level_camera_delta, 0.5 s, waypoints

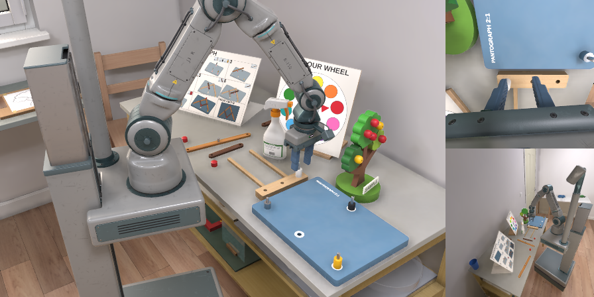R 198 748 1142, -4 100 6, -79 0 -61, 40. Camera 852, -2 52 86, 100 4 0

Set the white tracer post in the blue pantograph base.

R504514552493487495500
